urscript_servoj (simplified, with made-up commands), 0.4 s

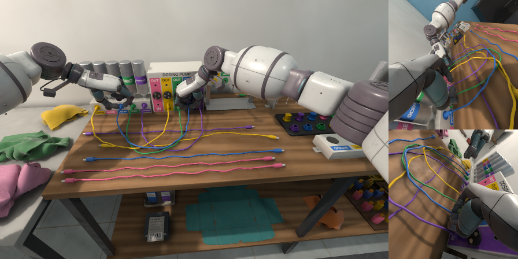R joints 119 27 -83 67 103 -57 -59, 947 -37 835, 28 -3 -96, 5 100 -2, 0, tips 27 47 134, 28 68 136, 9 54 88. L joints 119 51 -81 79 126 -57 -73, 876 221 895, 27 -21 -94, -6 97 -23, 4, tips 24 -40 133, 27 -76 135, 9 -54 92. Torso joints 287. Base. Head -5 38. Camera 259 -7 1249, 79 -6 -62, -8 -100 0
right: servoj([2.0855, 0.4731, -1.4563, 1.1639, 1.8052, -0.9969, -1.0315])
right: rq_move(255)
right: set_thumb([0.027, 0.047, 0.134])
right: set_index([0.028, 0.068, 0.136])
right: set_middle([0.009, 0.054, 0.088])
left: servoj([2.0838, 0.8838, -1.4208, 1.3830, 2.1930, -0.9964, -1.2703])
left: rq_move(246)
left: set_thumb([0.024, -0.040, 0.133])
left: set_index([0.027, -0.076, 0.135])
left: set_middle([0.009, -0.054, 0.092])
set_torso([0.287])
set_base([0.000, 0.000, 0.0000])
set_head([-0.0805, 0.6661])

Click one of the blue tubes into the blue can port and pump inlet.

right: servoj([2.0856, 0.4596, -1.4517, 1.1265, 1.8080, -1.0011, -1.0541])
right: set_thumb([0.025, 0.055, 0.130])
right: set_index([0.029, 0.060, 0.132])
right: set_middle([0.009, 0.054, 0.086])
left: servoj([2.0819, 0.8790, -1.4211, 1.3749, 2.1943, -0.9983, -1.2737])
left: rq_move(245)
left: set_index([0.026, -0.076, 0.135])
set_head([-0.0791, 0.6661])
